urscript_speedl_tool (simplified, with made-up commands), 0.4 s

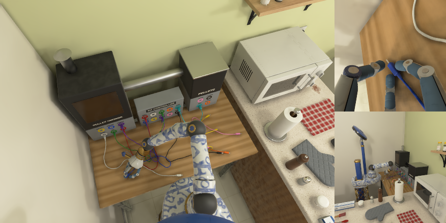R -263 1313 298, -54 64 -55, 44 77 46, 22, tips 0 -20 147, 17 9 146, -16 9 146. Base. Camera 1335, -1 87 49, 100 1 0

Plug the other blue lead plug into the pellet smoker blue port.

speedl(in_tool([-0.001, 0.008, 0.008, 0.00, 0.00, 0.00]), a=5)
rq_move(212)
set_thumb([0.000, 0.000, 0.000])
set_index([0.001, 0.002, 0.003])
set_middle([-0.001, 0.003, 0.000])
set_base([0.000, 0.000, 0.000])
